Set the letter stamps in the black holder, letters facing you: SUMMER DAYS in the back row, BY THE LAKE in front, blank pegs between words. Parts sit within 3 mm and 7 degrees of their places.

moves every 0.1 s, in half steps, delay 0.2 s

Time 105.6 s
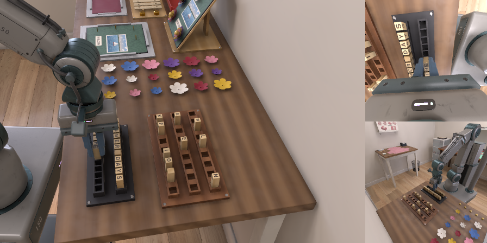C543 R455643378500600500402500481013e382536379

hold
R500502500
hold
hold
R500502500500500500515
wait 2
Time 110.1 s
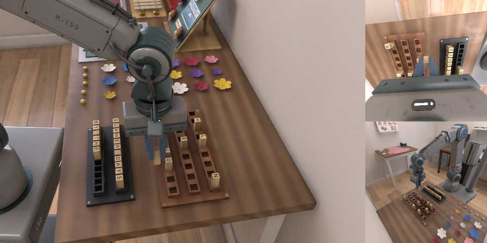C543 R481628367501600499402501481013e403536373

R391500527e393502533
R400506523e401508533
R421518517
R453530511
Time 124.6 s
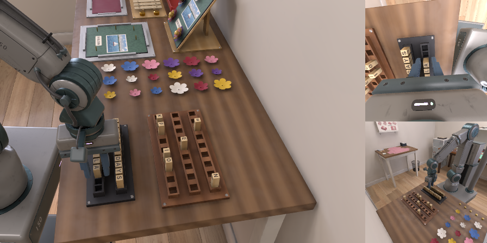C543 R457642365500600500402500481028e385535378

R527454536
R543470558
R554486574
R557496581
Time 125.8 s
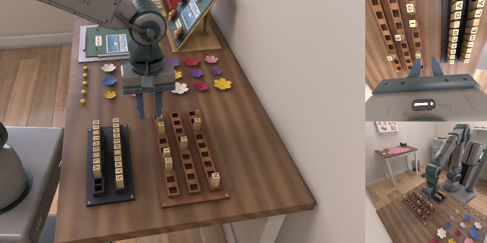C543 R487634404500600499402500481028e411537376

R508544510e534508493
R502546502
R500538498
R498524500
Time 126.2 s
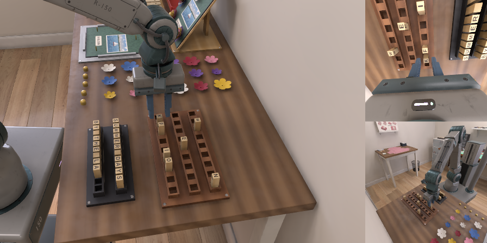C543 R489641406500600500402500482028e419539375

R500510500
hold
hold
hold
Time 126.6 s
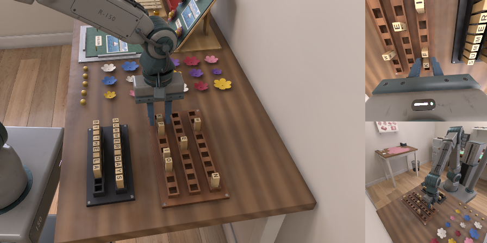C543 R489644406500600500402500481028e420539375

R498500500500500500472
hold
R500500500
hold
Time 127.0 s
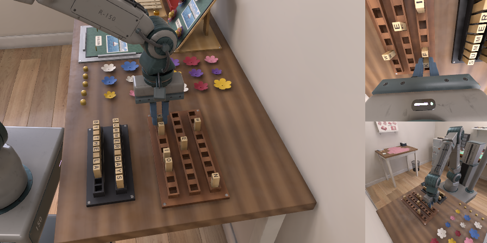C543 R488644406500600500402500481013e420539375

R500498500
R500488500
R500472500
R498452498
R495440493
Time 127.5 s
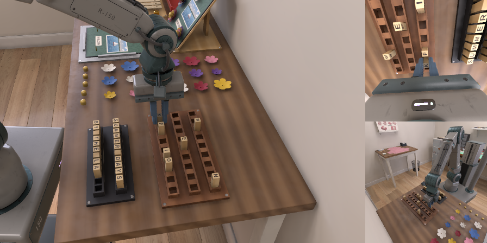C543 R489642406500600500402500481013e419539375

R484440476
R471450453
R454464427
R443478409
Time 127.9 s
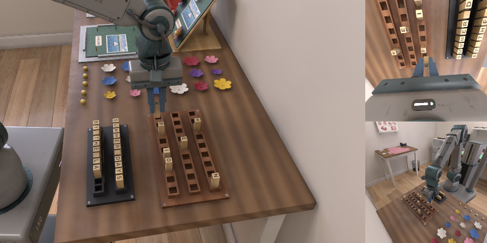C543 R484630400500600500402500481013e409537376

R437490399
R435498399
R435500399
R437500399
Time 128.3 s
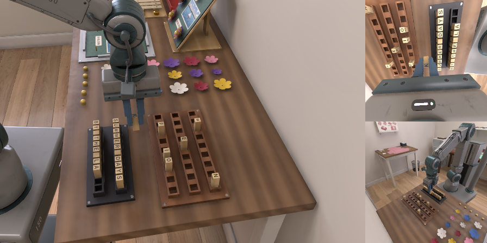C543 R473628383501600500402501481013e392535378

R441504407
R447510418
R464524446
R481534472
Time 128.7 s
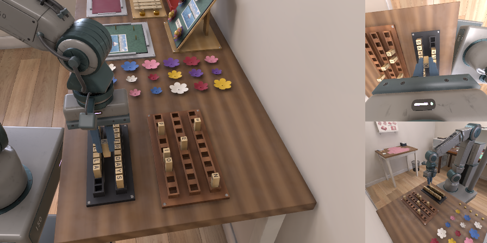C543 R461629364500600501402501481013e381536380

R496544489
R499546496
R500542500
R500534502
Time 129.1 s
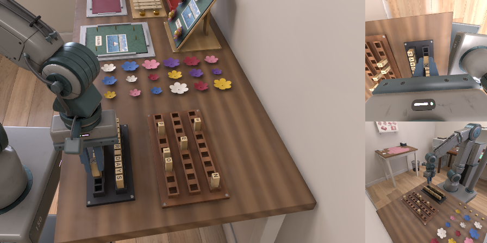C543 R458637360500600500402500482013e383535379

R500526500
R500522500
R502518500
R500514500
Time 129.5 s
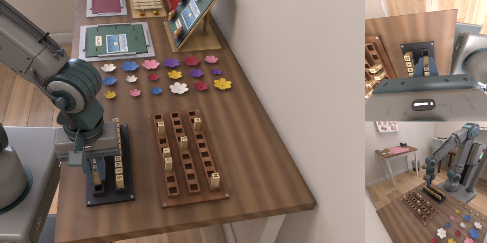C543 R458643361500600500402500481013e387535378

R500508500
hold
hold
R500502500500500500515
hold
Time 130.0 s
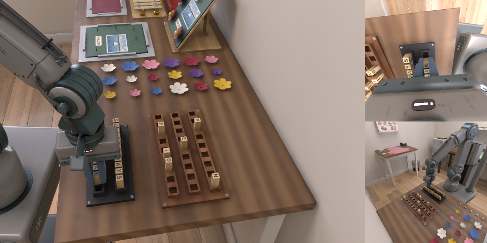C543 R458644361500600500402500481013e388535377

hold
hold
R500488500
R500470500
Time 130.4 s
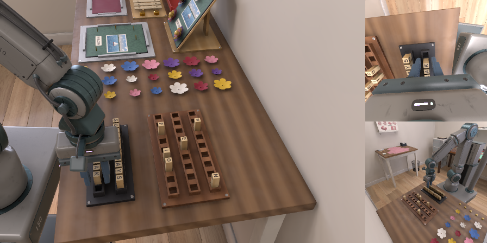C543 R458645361500600500402500481028e388535377

R507452504
R518446510
R540454524
R564470537
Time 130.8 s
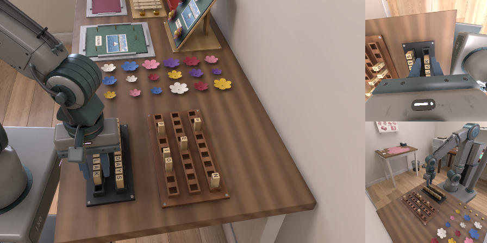C543 R461635362500600500402500481028e385535379

R580486549
R585496552
R585500552
R587500552
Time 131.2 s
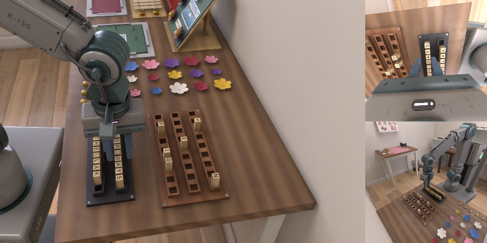C543 R474632370500600500402500481028e395535375

R587500552
R585500552
R580504549
R571508543
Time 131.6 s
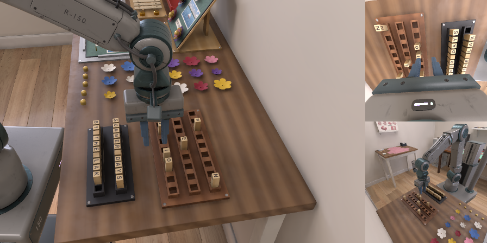C543 R494633381500600500402500481028e412537372

R553518531
R529534516
R511544506e529512489
R502546500
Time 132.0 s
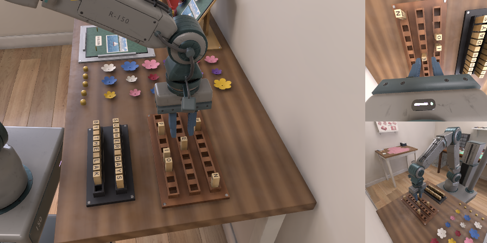C543 R504638387500600500402500481028e425541372

R500538500
R500524500
R500512500
hold
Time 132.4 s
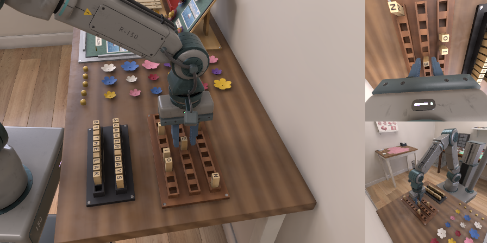C543 R504644387500600500402500481028e428543370

hold
hold
R500498500500500500472
hold
hold
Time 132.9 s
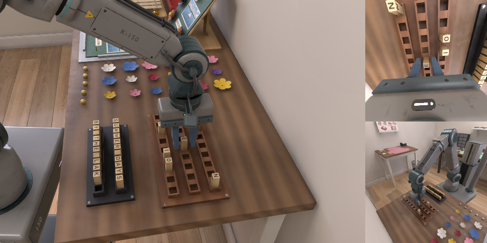C543 R504644387500600500402500481014e429543370

hold
R500494500
R500482500
R498462500
R496444497
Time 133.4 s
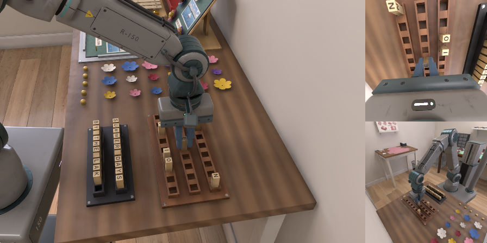C543 R504644387500600500402500481013e428542370

R486438489
R468442477
R443458460
R422474443
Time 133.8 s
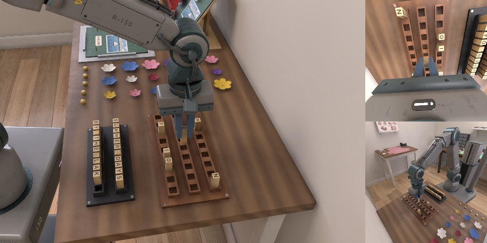C543 R501632385500600500402500481013e420540371

R407488434
R404494432
R404498432
R404500432
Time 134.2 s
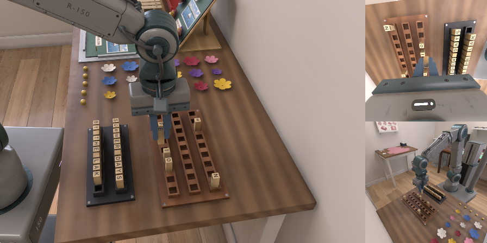C543 R486628375501600500402501481013e401536374

R407504434
R414508440
R434518452
R461528472
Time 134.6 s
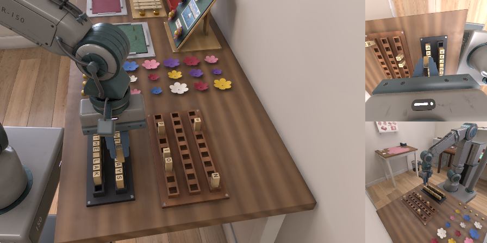C543 R467628362501600500402501481013e385535379

R484540487
R496546497
R500544500
R500536500
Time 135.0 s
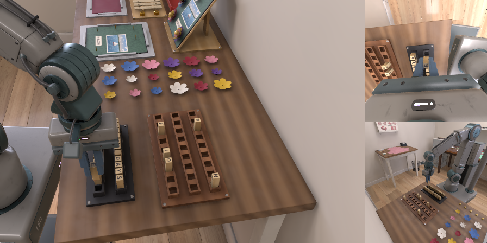C543 R459636356500600500402500481013e385535379

R500530500
R500524500
R500520500
R500516500
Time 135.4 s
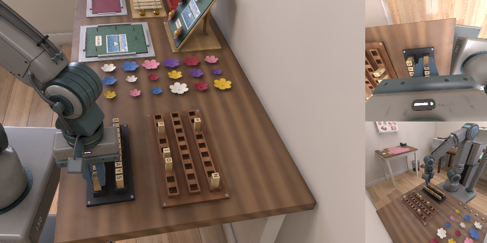C543 R459642356500600500402500481013e388535377

R502512500
hold
hold
R500504500500500500515
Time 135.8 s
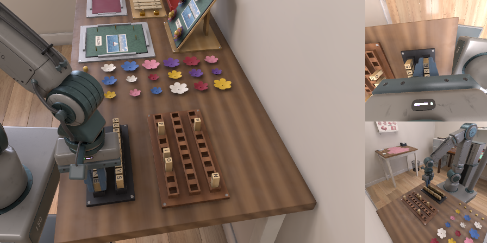C543 R459644356500600500402500481013e390535377

hold
hold
hold
R500496500
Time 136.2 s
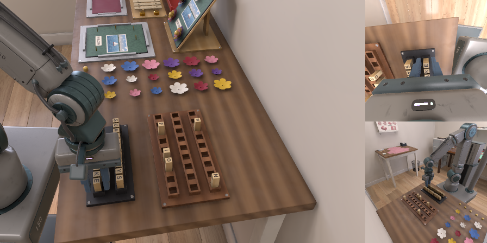C543 R459645356500600500402500481028e390535377

R500480500
R500458500
R500430498
R501412494
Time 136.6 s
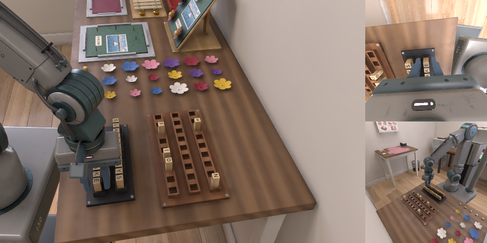C543 R459641356500600500402500481028e388535378

R503400486
R504400478
R505408475
R505424476
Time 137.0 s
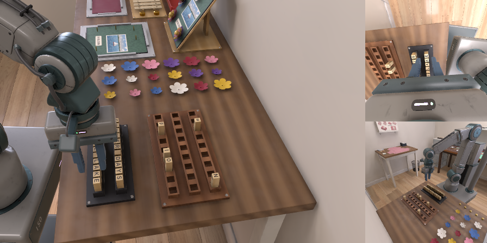C543 R460622354500600500402500481028e380536381

R504448482
R502470490
R501488496
hold
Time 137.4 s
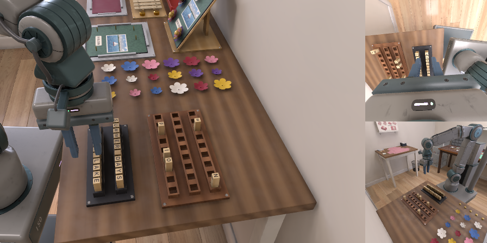C543 R460610350500600500402500481028e379536381

hold
hold
hold
hold
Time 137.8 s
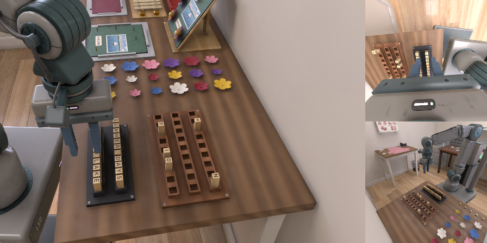C543 R460610350500600500402500481028e379536381

hold
hold
hold
hold
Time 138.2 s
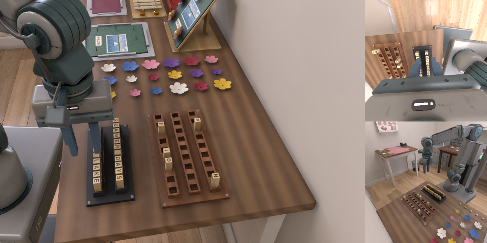C543 R460610350500600500402500481028e379536381

done
